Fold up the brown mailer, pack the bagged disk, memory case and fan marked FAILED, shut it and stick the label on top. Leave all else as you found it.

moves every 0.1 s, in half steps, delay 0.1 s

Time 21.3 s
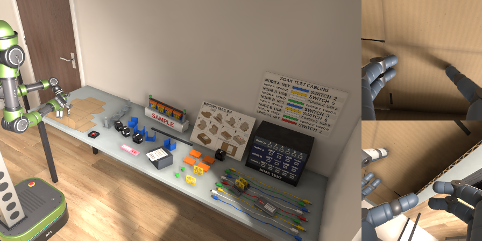C533 R295773673474593527521533408014t500487622i512522629m488515626e286718561 L289783703500600501587501452076t500546646i512455647m488452647e214716650

R518520531t500490507i500500503m500507505 Lm500504501
R510496516i500502504m500508505 Lt500500501m500505501
R502468501501500498500t500488506i500504504m500509504 Li500501500
R505442483496504492500t500486502i500513502m500513501 L491530489t500499501m500506501
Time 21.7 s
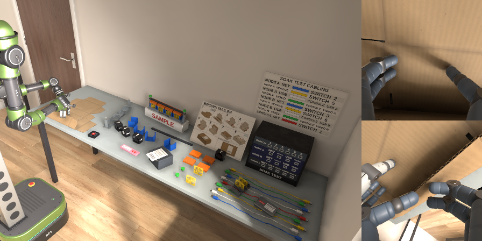C533 R298774678475593527522533408018t500482628i512519630m488517630e288719566 L289783703500600502587501452076t500547645i512456646m488452646e214717650

R515428467492510487500t500487501i500516501m500513500 L490530491m500507501
R534448444487514481500i500515500 L492528493
R552476422486516479500i500508500 L494528494t500498501m500508501
R563506407484516476500i500499499
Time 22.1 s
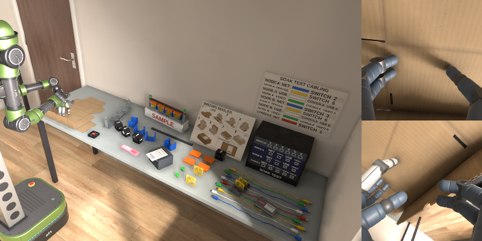C533 R301765672482595525519528406045t500469630i512534632m488529631e285718560 L289783703500600501587501451076t500547645i512456646m488453646e214716651

R569518400484516476500i500496499 Lm500509501
R569526400484516476500i500496499 Lt500497501i500500501
R565526405486516479500 Lm500510502
R549520430488512484500 Lm500511501
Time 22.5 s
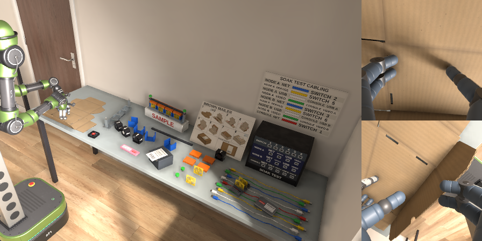C533 R312767657496598518514519403045t500468630i512532631m488530631e279716551 L289783703500600501587501451076t500547645i512456646m488452646e214716651

Ri500499500 Lt500496501
Lm500512501
Lm500513501
hold
